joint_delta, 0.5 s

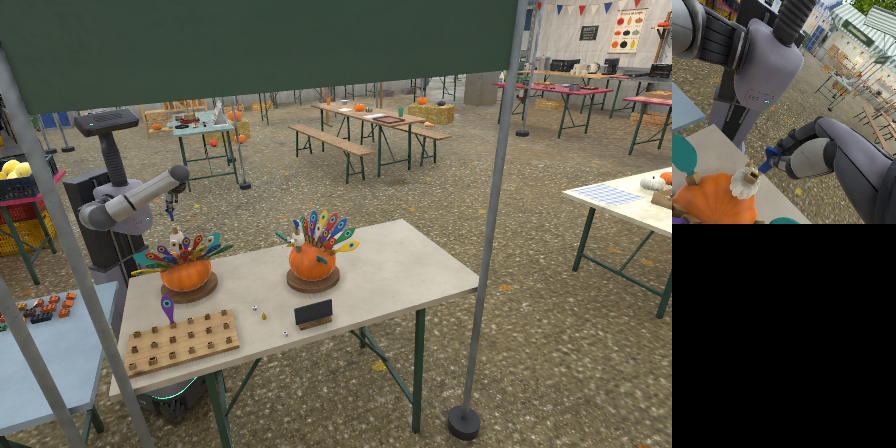R joints 107 32 100 92 -32 -108 -60, 344 -32 345, -18 -19 -97, -79 62 3, 0, tips 12 34 104, 18 46 105, 5 46 105, -9 36 47. Torso joints 766. Base. Camera 1556 -1067 936, -38 82 -43, 91 40 -5

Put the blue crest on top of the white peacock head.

R479507492525484518485500t505531482i499483491m499484490r500500500 B500500500
